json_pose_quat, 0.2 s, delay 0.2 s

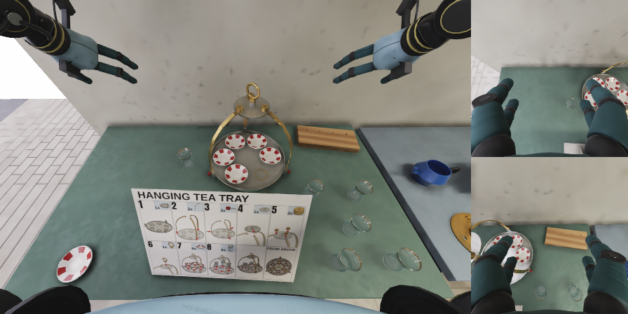R 582 -336 407, 65 0 -76, 0 -100 -1, 108, tips 19 -62 131, 19 62 131, -19 62 131, -19 -62 131. L 582 323 410, 64 -1 -77, -1 -100 0, 108, tips 18 62 131, 19 -62 131, -19 -59 131, -19 59 131. Base. Head 0 52. Camera 131 -7 634, 61 0 -79, 0 -100 0
{"right": {"position": [0.582, -0.336, 0.407], "rotation": [0.003, -0.939, 0.003, -0.345], "gripper": 0.108, "thumb": [0.019, -0.062, 0.131], "index": [0.019, 0.062, 0.131], "middle": [-0.019, 0.062, 0.131], "ring": [-0.019, -0.062, 0.131]}, "left": {"position": [0.582, 0.323, 0.410], "rotation": [0.002, 0.940, -0.002, 0.340], "gripper": 0.108, "thumb": [0.018, 0.062, 0.131], "index": [0.019, -0.062, 0.131], "middle": [-0.019, -0.059, 0.131], "ring": [-0.019, 0.059, 0.131]}, "base": [0.000, 0.000, 0.000], "head": [-0.001, 0.909]}

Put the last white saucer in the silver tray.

{"right": {"position": [0.580, -0.331, 0.410], "rotation": [0.001, -0.939, 0.002, -0.345]}, "left": {"position": [0.580, 0.327, 0.410], "rotation": [0.005, 0.940, -0.001, 0.341], "middle": [-0.019, -0.059, 0.132]}, "base": [-0.025, 0.066, 0.000]}
